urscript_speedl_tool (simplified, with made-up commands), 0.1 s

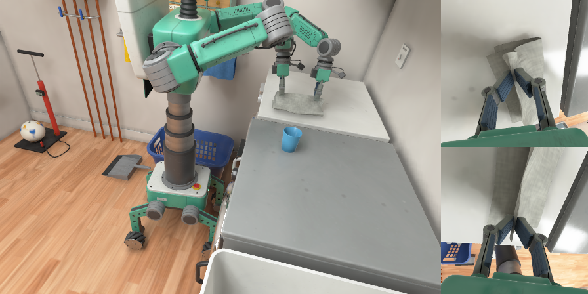R 320 545 1154, 12 97 -23, -18 -21 -96, 4. L 473 543 1125, -2 98 -20, -18 -20 -96, 4. Base. Camera 1455, 5 60 80, 100 -7 0

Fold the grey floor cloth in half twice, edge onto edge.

right: speedl(in_tool([-0.001, 0.016, -0.014, 0.00, 0.00, 0.00]), a=5)
right: rq_move(255)
left: speedl(in_tool([0.001, 0.018, -0.013, 0.00, 0.00, 0.00]), a=5)
left: rq_move(255)
set_base([0.000, 0.000, 0.00])
